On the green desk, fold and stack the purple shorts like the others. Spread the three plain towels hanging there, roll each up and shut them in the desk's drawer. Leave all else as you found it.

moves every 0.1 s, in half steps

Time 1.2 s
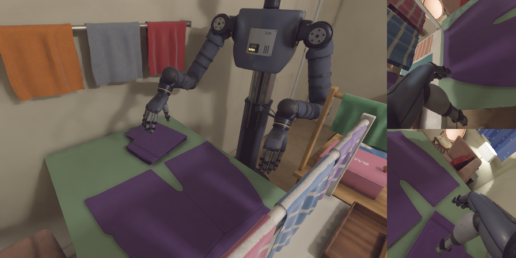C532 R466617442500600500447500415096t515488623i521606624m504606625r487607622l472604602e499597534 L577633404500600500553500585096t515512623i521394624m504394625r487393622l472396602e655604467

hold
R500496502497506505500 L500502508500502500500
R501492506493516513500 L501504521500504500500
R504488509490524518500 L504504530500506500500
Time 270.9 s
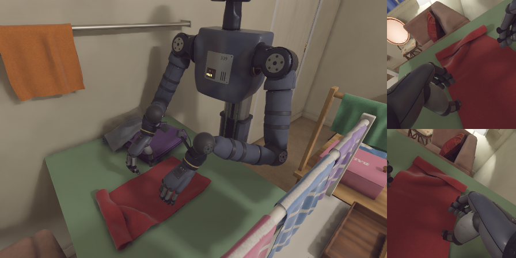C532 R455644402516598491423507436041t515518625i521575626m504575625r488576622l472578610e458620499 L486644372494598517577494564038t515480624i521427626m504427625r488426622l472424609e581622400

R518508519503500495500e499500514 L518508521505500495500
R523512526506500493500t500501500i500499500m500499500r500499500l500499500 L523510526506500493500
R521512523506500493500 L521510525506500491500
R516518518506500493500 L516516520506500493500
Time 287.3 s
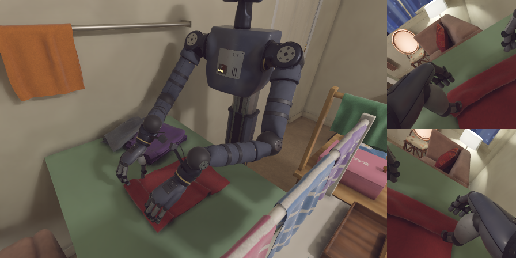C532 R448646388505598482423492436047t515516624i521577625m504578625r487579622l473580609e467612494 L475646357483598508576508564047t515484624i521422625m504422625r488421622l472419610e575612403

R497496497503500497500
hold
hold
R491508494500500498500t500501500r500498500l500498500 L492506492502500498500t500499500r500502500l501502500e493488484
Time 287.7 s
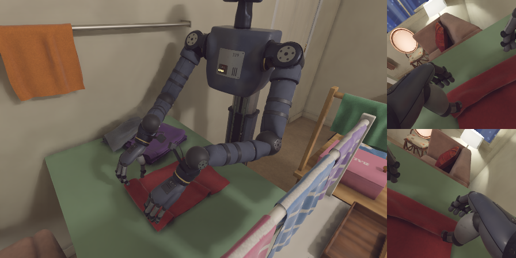C532 R448646388506598482423493436046t515516624i521577625m504577625r487578622l473580609e466611493 L475646357484598509576507564047t515484624i521422625m504422625r488422622l472419610e573611403

R483514486503500495500t501506500i500497500m500498500r500496500l500496500 L483512486503500495500t500495500i500502500m500502500r500504500l501504500e484474472
R481516483506500493500t500503500m500497500r500497500l500498500 L481516483506500493500t500497500i500503500m500504500r500503500l500502500
R485514486505500495500t500504500m500498500r500497500l500497500 L483516486505500495500t500497500i500502500m500502500r500503500l500503500
R488514491505500495500t500501500i500498500m500497500 L488514491505500495500t500492498i500505499m500503499
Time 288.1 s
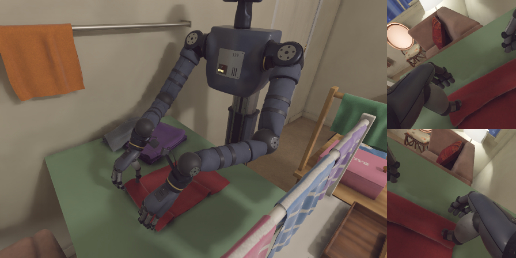C532 R444649385511599486423500436039t515520624i521574625m504575625r487575622l473577609e466609489 L471650353488598513577500564040t515480624i521425625m504425625r488425622l472423610e568606398

R491514494503500495500t500504500i500498500m500499500r500498500l500497500 L493514494503500495500t500499500i500501500m500501500r500502500l500503500
R497518497503500495500t500501500i500498500m500498500 L496516499503500495500t500496500i500503500m500502500
R500518498505500495500t500505500i500498500r500498500 L498518500505500495500t500502501m500503501r500502500
R500518500505500495500t499500500m500498500 L500518498505500495500t500497500m500501500
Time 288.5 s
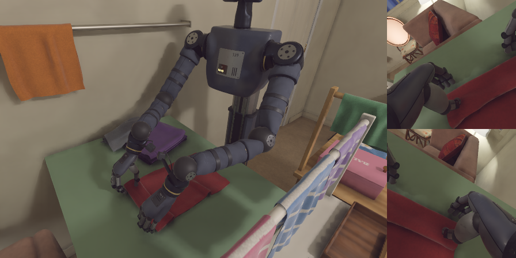C532 R443653384515598490423505436034t515523625i521572625m504573625r487572622l473574609e466608486 L471654353493598517577495564034t515477624i521428625m504428626r488428622l472425610e564604398

R498518500503500495500t500505499i500498500r500494500l500495500 L500518498503500495500t500501500i500502500m500502500r500502500l500501500
R498518500503500495500t500499500i500499500m500498500r500499500l500499500 L500518500503500495500
R500518500505500495500m500499500 L500518502505500495500
R500512500 L500512500
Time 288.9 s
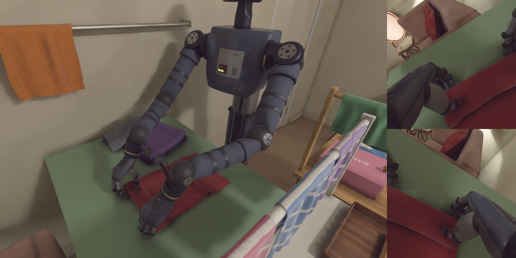C532 R443657385519598493424510436031t515524624i521571625m504571625r487571622l473573609e466607484 L471657353496598520576490564032t515477624i521430625m504429625r488429622l472426610e561602398

hold
hold
R502502502t500499500r500497500l500497500 L502502502498500500500i500499500r500502500l500503500
R503502503498500502500t500504500i500497500m500499500r500494500l500494500 L502502502498500502500t500496500i500502500m500501500r500505500l500506500
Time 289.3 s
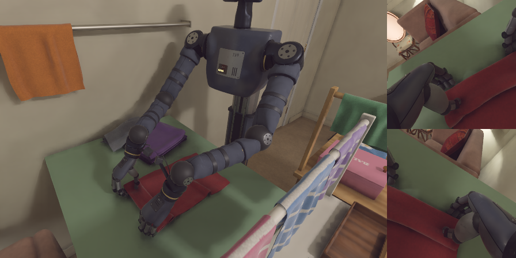C532 R443657385519598493424510436031t515525624i521570625m504571625r487569622l473572609e466607484 L471657353496598519576490564032t515477624i521429625m504429625r488430622l472428610e561602398

R503502503497500503500t500501500m500497500r500498500l500498500 L503500503497500503500t499498500m500503500r500502500l500502500
R503500503t500503500m500499500r500497500l500497500 Lt500498500i500501500m500501500r500504500l500504500
R503500503497500503500t500509498i500496499m500497499r500497500l500497500 L504502501498500502500t500492498i500504499m500503499r500503500l500503500
R502502500497500503500t501514497i500493499m500496499r500496500l500496500 L504502501497500503500t501487497i500507499m500504499r500504500l500504500
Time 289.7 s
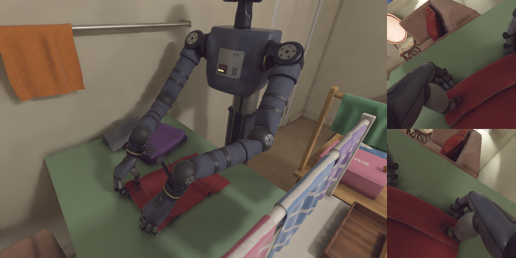C532 R444657385516598491423507436021t516530623i521566625m504568625r487565622l472567609e467608486 L472657354495598518577493564024t516472623i521433625m504432625r488435622l472433610e563604398

R502500502494500507500t501512497i500494498 L503500503494500507500t501487497
R503498503491500510500t501509498i500495499m500496500r500498500l500497500 L503498503491500512500i500505499m500503499r500502500l500502500
R505500505489500512500m500497500r500497500l500497500 L503498503489500514500t500494499i500504500m500503500r500503500l500503500
R505498503489500514500t500504499i500497500 L505498503489500512500i500503500m500503500
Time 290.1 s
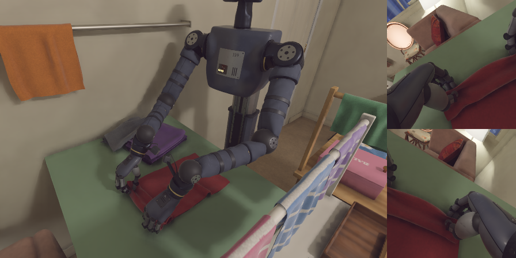C532 R444657386509598484423497436007t517540621i521561624m504563625r487562622l472563609e468610489 L472657354486598511577504564007t516460621i521440624m504436624r488438622l472436610e568608400

R505498503489500514500t500504499i500497499m500497499r500497500l500498500 L505498505489500512500i500503500m500503500r500503500l500503500
R505498503489500514500i500496499r500497500l500498500 L505498505491500514500t500497499i500503499m500504499r500503500l501503500
R507500506486500515500t500504499m500497499l500498500 L505498505488500518500t500496499i500504499r500503500
R507498506483500521500m500498500e509516531 L505498505483500521500l500502500
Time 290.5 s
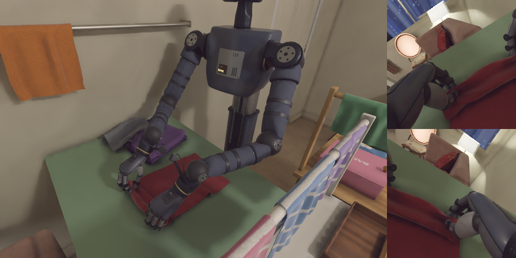C532 R445656386497597474425481437004t517541621i521560624m504561624r487559622l472561609e470614494 L473656355474597501575519563004t516459621i521441624m504439624r488442622l473439610e575612403

R507500506483500523500i500496499m500498500l500499500 L507500506481500522500m500502500
R507500506481500522500t500504499r500499500l500499500 L507500506481500522500t500496499m500503500r500501500
R507500506481500522500m500498499r500498500 L507500506481500522500i499504499l500501500
R507500506483500521500i499495499l500499500 L507500506483500521500t500496499i499505499m500503499r500502500
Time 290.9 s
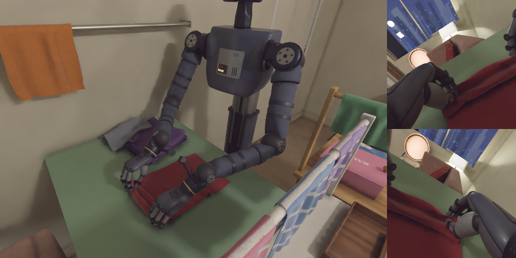C532 R446656387480590461430460441003t517542621i521560624m504561624r487558622l472560609e474618501 L474656355459590488570540558003t516458621i521440625m504440625r488443622l472441610e582617410

R505500503489500512500t500504499m500497500 L503500505491500512500t500495499m500503499l500502500
Rl500499500 L500500502497500505500i500506498
Ri500494498m500497499r500499500l500499500 Lm500504499r500501500
Rt500505498r500498500l500498500 L500502500t500495498r500501500l500501500
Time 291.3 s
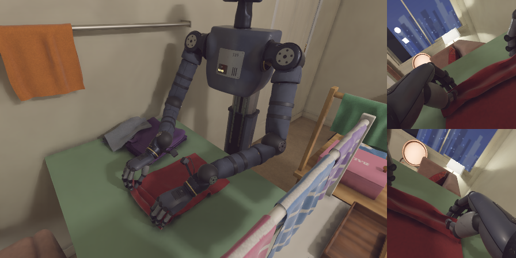C532 R446656387478588458431455443003t516542622i521560625m504560625r487557622l472559609e476619502 L474656355455588485569545557002t516458622i521441625m504441625r488444622l472442610e584619412

Rm500497499 Lt500494498i500506498
Lr500501500
Ri500494498
Ll501501500
R498498500 L500498500i500507498
R500496500500500502500 L500496500
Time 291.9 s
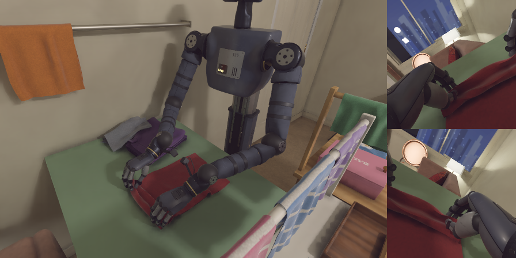C532 R446656387478588459431456443003t517542622i521560625m504560625r487556622l472557609e476619502 L474656356455588485569545557002t516458622i521441625m504441625r488445622l473444610e584619412

R500496500 L500496500m500504499r500501500
R502494500498500502500 L502492500497500503500
R503488503494500507500 L503488503494500507500
R506486508491500510500 L507486506492500508500t500493498
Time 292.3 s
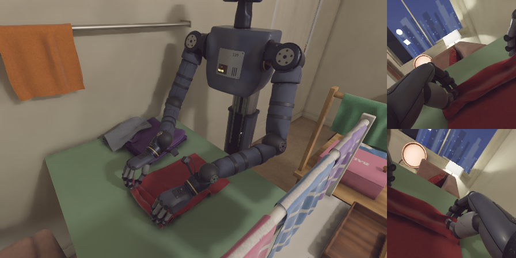C532 R446654387475587457433452444003t517542621i521559625m504560625r487556622l472557609e477620503 L474654356453587483567548556002t517458622i521441625m504441625r488446622l473444610e585619413

R510486509491500510500 L510486510491500510500i499507498
R510490509492500508500 L512490511491500510500m501504498l500501500
R510496509492500508500 L512496511492500508500r500501500
R510500509492500508500 L512500509494500507500t500492497i500508497m500505498
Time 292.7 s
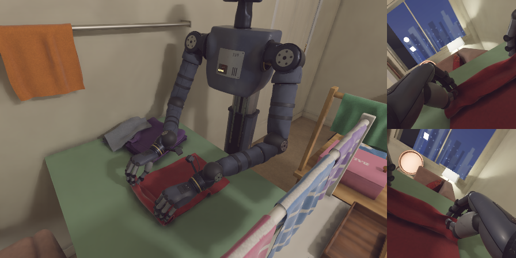C532 R448652389469582451436444447002t517542621i521560625m504560625r487556622l472557609e480621507 L477652358447582478564556553002t517458622i521441625m504441625r488446622l473445610e588621418

R512502509494500507500 L512502511494500507500
R512502509494500507500 L516504512494500507500
R514504511494500507500t500505499 L515504514494500507500
R510504510495500505500 L512504511494500507500
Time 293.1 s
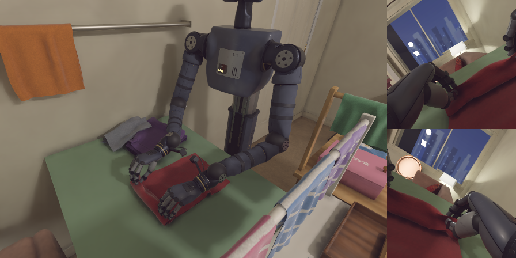C532 R451652391464578448440438450002t517542621i521560625m504560625r487556622l472557609e483623510 L480652360443578474561561550001t517458622i521441625m503442625r488447622l473445610e592623422

R505502505 L505502505
Rt500506498i499493498
Rm501496498
hold
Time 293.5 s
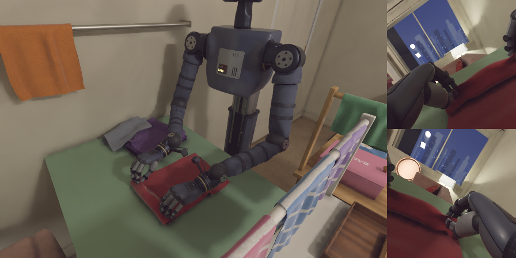C532 R452652392464577447440437450002t516543622i521560625m504560625r487556622l472557609e483623510 L480652361441576473560563550001t517458622i521441625m503442625r488447622l473445610e593624423

R500494500r500499500l500499500 L500494500
R500480500 L498478500
R500470500e487498503 L498470498
R500474500 L498474498
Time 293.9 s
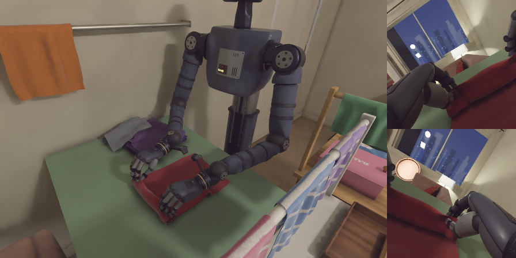C532 R452648392464577447440437450002t516542622i520560625m504560625r487555622l472556609e482623511 L480648360441576473560563550001t517458622i521441625m503442626r488447622l473445610e593624423

R503484503 L502484502
R510494509500500502500 L510492509
R517500514 L519500515500500502500
R522502519498500502500 L522502519
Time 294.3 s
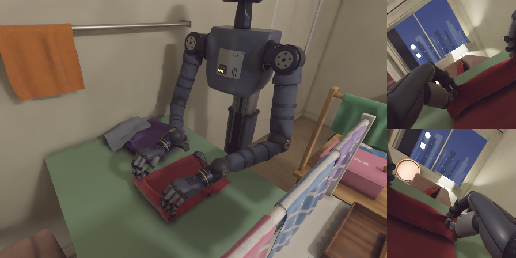C532 R454647393463576447441437450002t516542622i520560625m504560625r487555622l472556609e483624512 L482646362441576473559563550001t517458622i521441625m503442626r488447622l473445610e595624424

R520504519 L520504519498500502500
R517506514500500502500 L517506514
R512508509 L512508509
R510512509 L511512507
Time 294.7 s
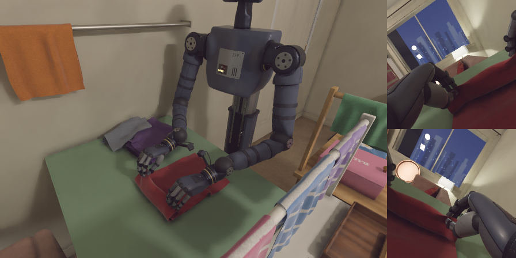C532 R458648397462575446441436451002t516543622i520560625m504560625r487555622l472556609e485625516 L486648365440575473559564549001t517458622i521441625m503442626r488447622l473445610e599625428

R509514506 L509514506
R505516505 L505518505
R503516503 L503516505
hold
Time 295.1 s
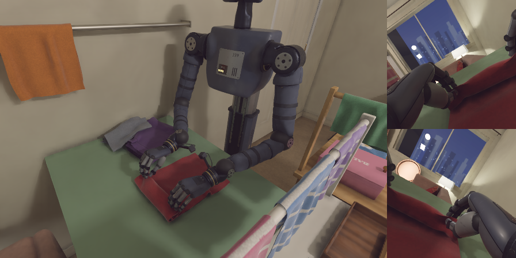C532 R459651398462575446441436451002t516543622i520560625m504560625r487555622l472556609e487625517 L487651366440575473559564549001t517458622i521441625m503442626r488447622l473445610e600625429

L500502500
hold
hold
R505504505 L505504505
R510506510 L510506509
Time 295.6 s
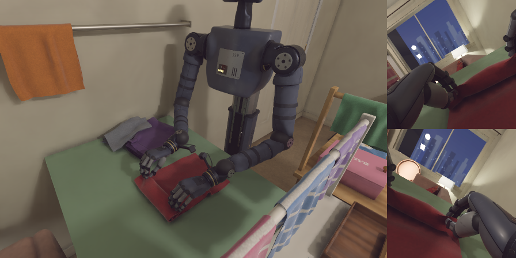C532 R459652398462575446441436451002t516543622i520560625m504560625r487555622l472556609e487625517 L487652367440575473559564549001t517458622i521441625m503442626r488447622l473445610e600625430

R508502508500500498500 Lt499496499i499506498m501503498r500499500l500499500
R502496500i500493498 L500496500502500498500t499504501i500501499m501499499r500494500l500495500
R495494497502500498500t500502500i500495499m500498499r500502500l500502500 L495494497503500497500t498509502i500497500m501497500r500492500l500492500
R493492494t499493502i500501500m500502500r500506500l500507500 L495492497t499511502i500496500m500496500r500492500l500492500
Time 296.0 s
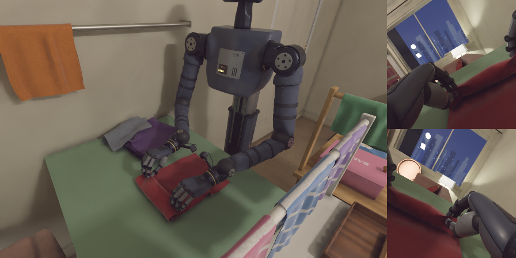C532 R460651399463576447441437450002t517542622i521559625m504560625r487555622l472557609e487625518 L488652367441576473560563550006t516462623i521441625m504440625r488442622l473440610e601625429

R495492497502500498500t499487502i500505500m500505500r500508499l500508500 L497492497502500498500t499511501i500493500m500494500r500492500l500493500
R498492500503500497500t499489502i500504500m500503500r500507500l500507500 L498492498503500497500t500506500i500496500m500496500r500496500
R500494500503500495500t499488501i500508500m500507500r500509500l501508500 L498494500503500495500t500506500i500494500m500494500r500494500l500493500
R500496500504500493500t500495500i500504500m500503500r500505500l500505500 L500496500505500495500m500496500l500495500
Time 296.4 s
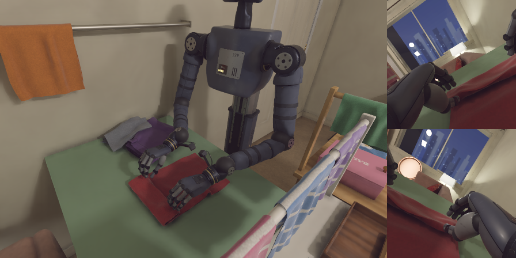C532 R460650398465578448439439449020t515529624i521564625m504564625r487565622l472566609e486625517 L487650367443579475561560551023t515472624i521434625m504434625r488434622l473433610e600625428

R502498502506500493500t500493500i500507500m500507500r500507500l500508500 L502496502506500493500t500505500i500494500m500494500r500494500l500494500
R505498503508500494500t500497500i500503500m500503500r500503500l500504500 L503496503506500493500i500497500m500497500
R505496503506500493500t500493500i500506500m500507500r500506500l500507500 L505496503506500493500t500506500i500495500m500495500r500494500l500494499
R505496503506500493500t500496500i500503500m500503500r500503500l500503500 L505496503506500491500t500504500r500496500
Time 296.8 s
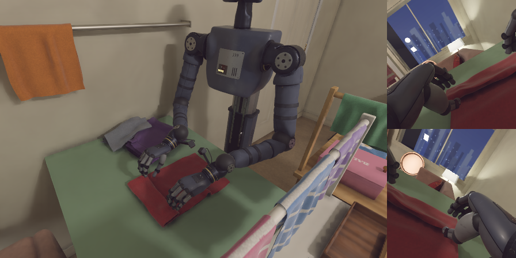C532 R460649399470582452436445446033t515523624i521571625m504571625r487571622l472574610e486625517 L488649367447582478564555553034t515477624i521429625m504429625r488428622l473426609e601624426

R502494502511500488500t500494500i500505500m500505500r500506500l500505500e483494492 L503494503511500488500t500505500i500495500m500495500r500495500l500495500e501492478
R502492502515500481500 L502492502516500483500t500504500m500496500
R500490502517500479500t500495500i500505500m500505500r500505500l500505500 L500492500517500479500t500504500i500496500m500496500r500496500l500497500
R500490500519500480500 L500490500517500479500t500504500i500497500m500497500r500497500l500497500
